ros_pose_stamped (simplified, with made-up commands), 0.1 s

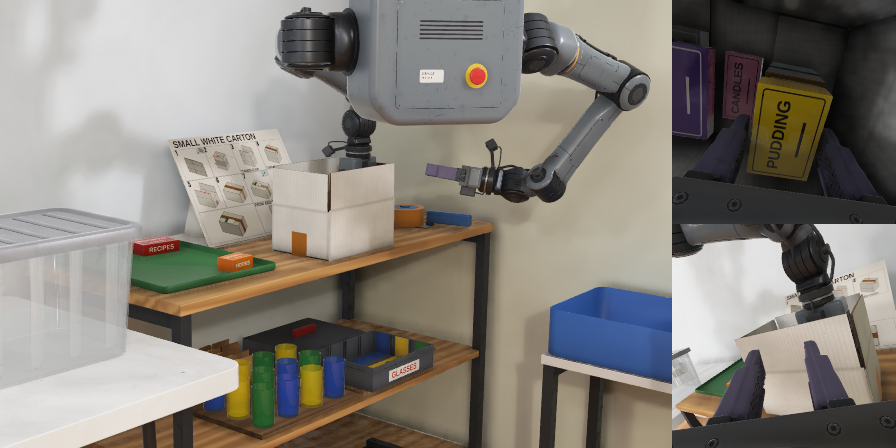R 375 -187 212, 51 85 14, 85 -49 -16, 40. L 536 -56 107, 0 0 -100, 52 -86 0, 65. Base. Camera -1909 893 551, 92 -34 -19, -34 -94 1
right_pose: {position: {x: 0.3747, y: -0.1866, z: 0.2120}, orientation: {x: -0.597, y: -0.273, z: -0.625, w: 0.423}}
right_gripper: {position: 0.0400}
left_pose: {position: {x: 0.5360, y: -0.0559, z: 0.1074}, orientation: {x: 0.963, y: 0.268, z: 0.002, w: 0.000}}
left_gripper: {position: 0.0653}
base: {forward: 0.0000, left: 0.0000, turn_left: 0.000}

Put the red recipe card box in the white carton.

right_pose: {position: {x: 0.3747, y: -0.1867, z: 0.2120}, orientation: {x: -0.596, y: -0.273, z: -0.625, w: 0.423}}
left_pose: {position: {x: 0.5360, y: -0.0559, z: 0.1114}, orientation: {x: 0.963, y: 0.268, z: 0.002, w: 0.000}}
left_gripper: {position: 0.0713}
base: {forward: -0.0001, left: 0.0000, turn_left: 0.000}
